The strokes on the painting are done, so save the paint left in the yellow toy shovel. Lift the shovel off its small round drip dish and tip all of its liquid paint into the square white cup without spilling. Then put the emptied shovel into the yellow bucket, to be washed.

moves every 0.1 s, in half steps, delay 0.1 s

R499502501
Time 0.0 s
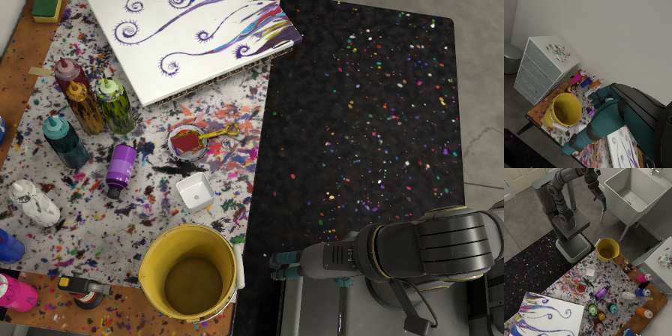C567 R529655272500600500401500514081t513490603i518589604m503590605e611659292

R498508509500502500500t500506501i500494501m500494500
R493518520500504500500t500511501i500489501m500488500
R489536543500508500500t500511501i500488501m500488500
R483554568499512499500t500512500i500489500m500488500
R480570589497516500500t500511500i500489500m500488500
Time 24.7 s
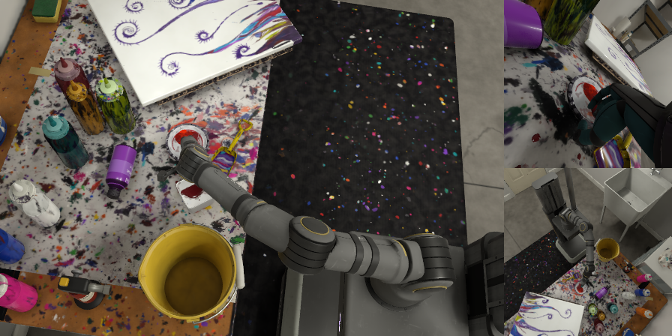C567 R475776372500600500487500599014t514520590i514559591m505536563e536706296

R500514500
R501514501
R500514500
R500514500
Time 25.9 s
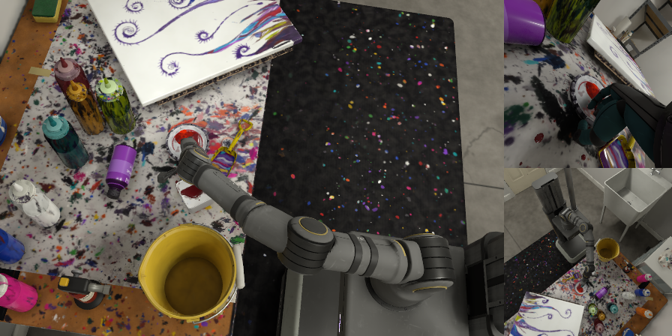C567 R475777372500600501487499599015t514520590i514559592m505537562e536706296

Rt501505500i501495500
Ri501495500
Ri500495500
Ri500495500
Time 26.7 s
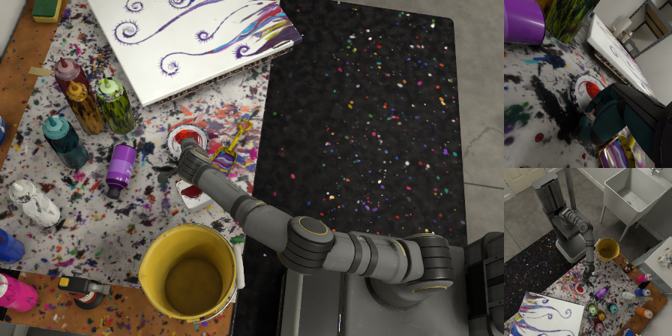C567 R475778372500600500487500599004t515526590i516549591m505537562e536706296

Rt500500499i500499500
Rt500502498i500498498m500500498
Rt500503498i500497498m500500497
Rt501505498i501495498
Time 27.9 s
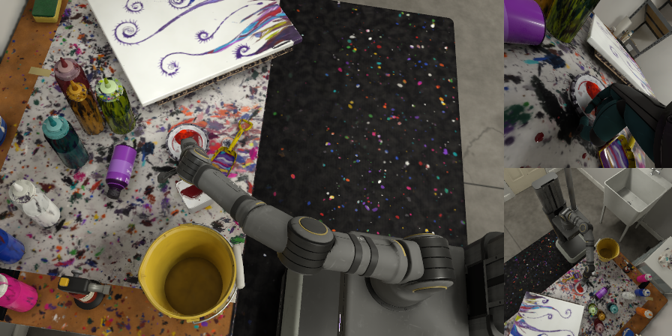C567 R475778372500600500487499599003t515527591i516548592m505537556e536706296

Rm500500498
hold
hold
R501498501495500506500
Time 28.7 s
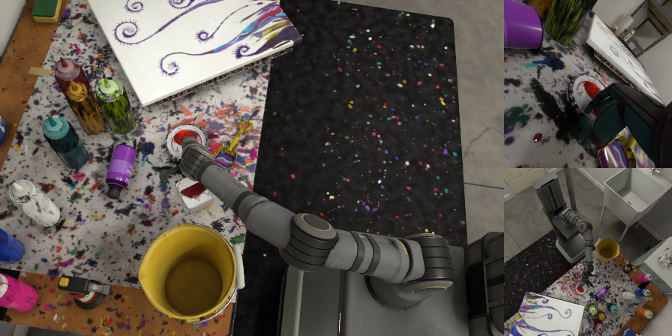C567 R475776372493600495486504599003t514527591i515548592m505537553e538701298

R501466501494500510500
R501476501
hold
hold
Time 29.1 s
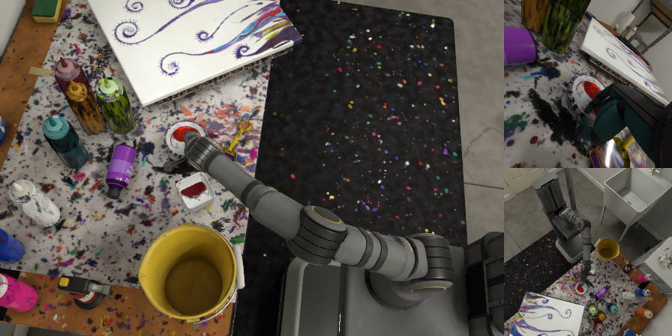C567 R475770372487599492486506599003t514527590i515548592m505537553e540697298

hold
hold
hold
hold
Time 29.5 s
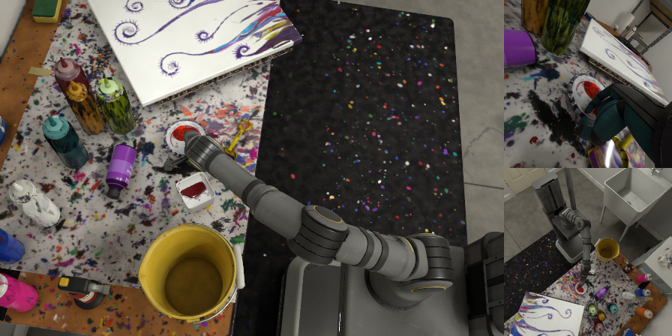C567 R475770372487599492486506599003t514527590i515548592m505537553e540697298

hold
hold
R504492498500494500500
R510482495500488500500
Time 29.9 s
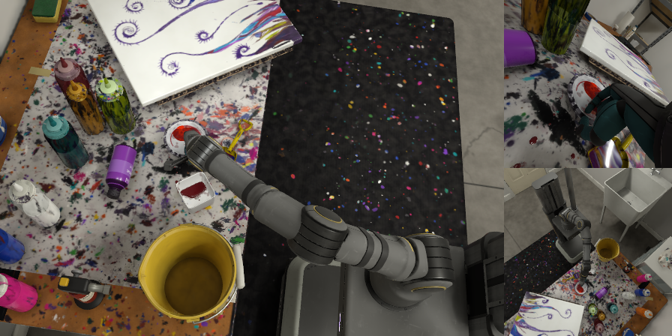C567 R475770372487599492486506599003t514527590i515548592m505537553e540697298

R522466484500476500500
R534454477501468499500
R545448467501460499500
R551450460501456499500
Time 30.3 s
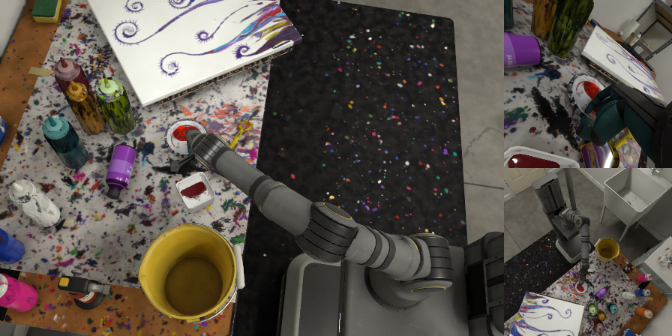C567 R478765370488599491475506597003t514527590i515548592m505537553e544689298

R558458452501454499500
R562466448503454497500
R564476442503454497500
R567484439501454499500
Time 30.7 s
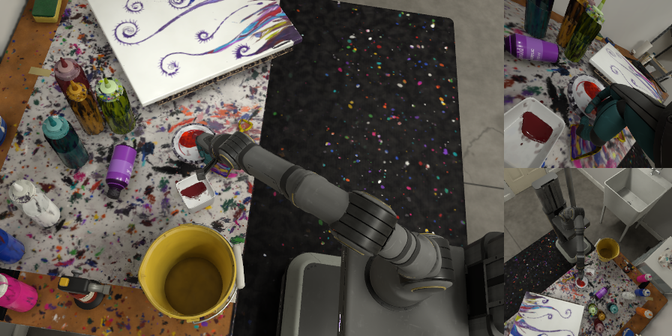C567 R487757363491599490451505587003t514527590i515548592m505537553e557675297

R568496435501454499500
R570504433501456499500
R567516433501458499500
R561522439501460499500
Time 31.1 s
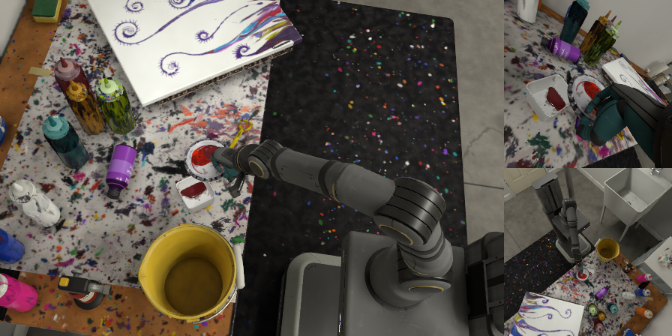C567 R499756352495599490430504572003t514527590i515548592m505537553e572665299

R548524452500468500500
R533518468501478499500
R515510484500486494500
R504500496501490490500
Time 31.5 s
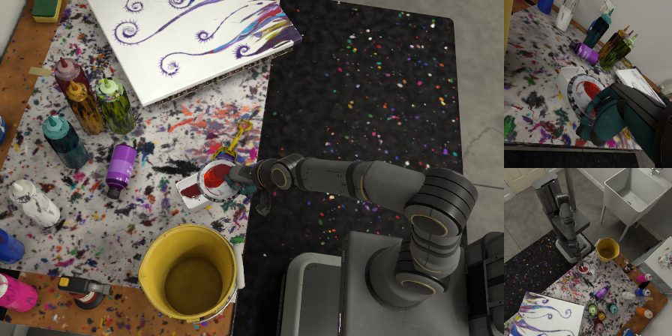C567 R508759342497600491417503556003t514527590i515548592m505537553e582661301

R497490503502492480500
R495484506504492474500
R493480507505494470500
R492478509507494468500
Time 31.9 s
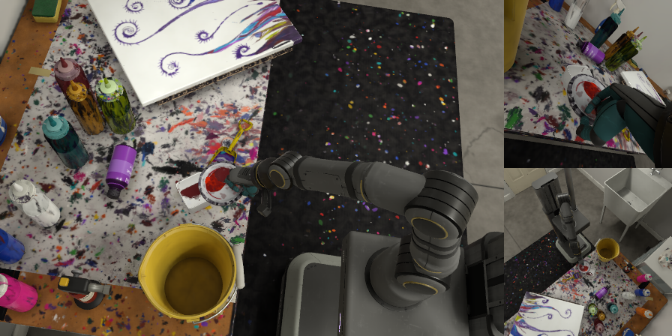C567 R508757342506599491415510552003t514527590i515548592m505537553e581662300

R491478508507494468500t502506498m500501499
R489478506508492467500
R486480507509492468500
R485480505509492468500
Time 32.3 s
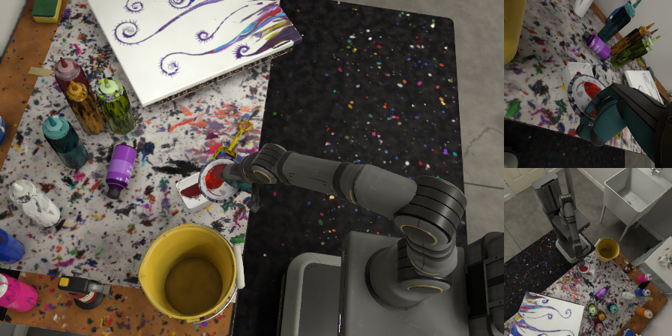C567 R508753343525597495416524549003t515527591i515548592m505538553e576663298

R483482504508492470500
R485482502508492470500
R483482501508490470500
R483482501509490468500
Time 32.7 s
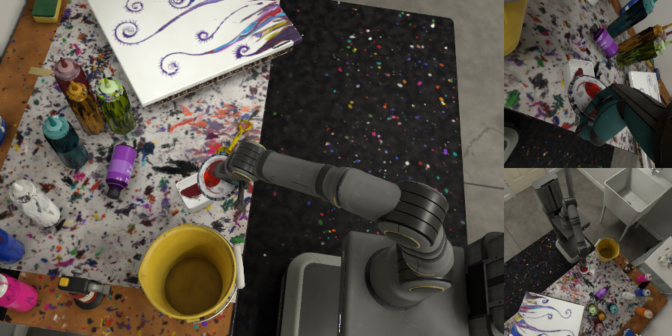C567 R506749344542591501419536547003t515527591i515548592m505538552e570666298

R482484500509492468500
R482486500511492470500
R480486498511492470500
R480486498511492470500
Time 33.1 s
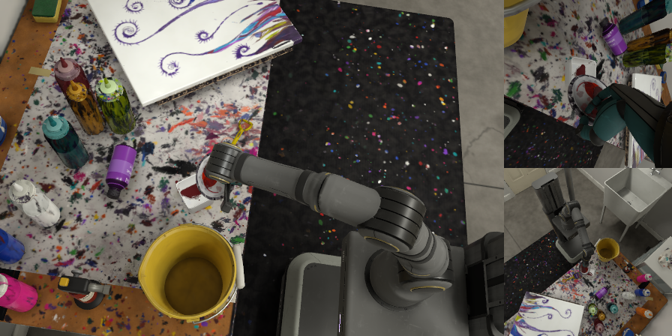C567 R503746345557582509425548545003t515527591i515548592m505538552e563670297

R479488497511492470500
R479490497511492470500
R479490497512490471500
R479490497512492471500
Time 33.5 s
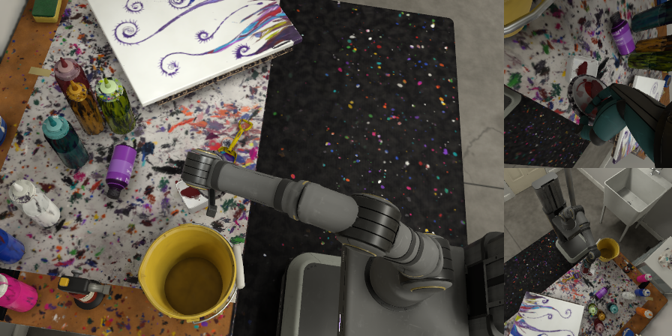C567 R500743344570570516432558545003t515527591i515548592m505538552e555676296

R478492494512492471500
R477494493512492471500
R477496493512490471500
R478496494512492471500
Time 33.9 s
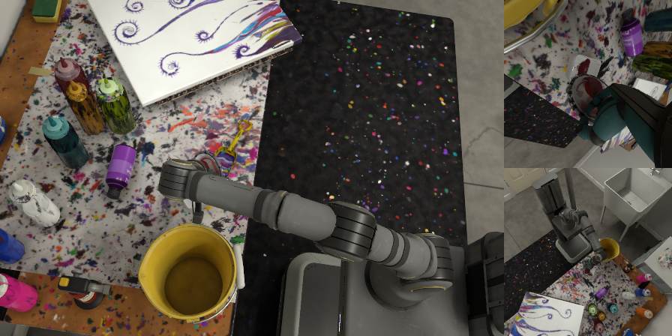C567 R497741344580555524440566546003t515527591i515548592m505538552e548684296

R480496496511494475500
R484498497510496482500
R491498498506496490500
hold
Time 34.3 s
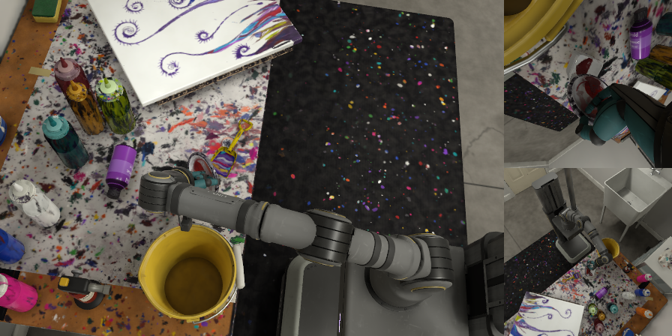C567 R494739343586541531448571548003t515527591i515548592m505538552e542693296

hold
hold
hold
hold
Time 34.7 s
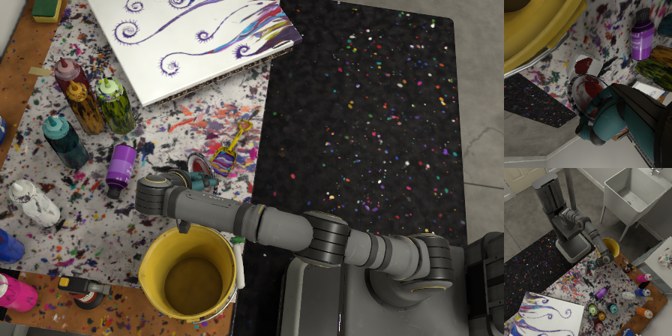C567 R493739343586539532449571549003t515527591i515548592m505538552e541694296

hold
hold
hold
hold
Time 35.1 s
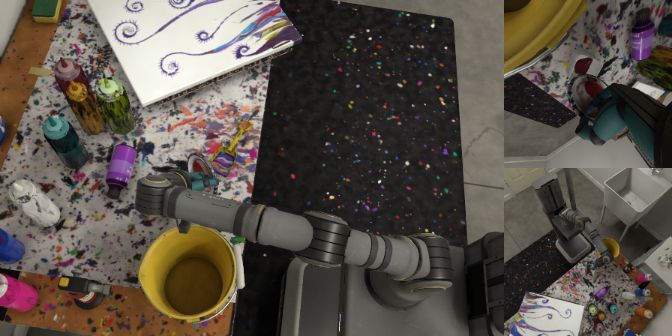C567 R493739343586539532449571549003t515527591i515548592m505538552e541694296

hold
hold
hold
hold
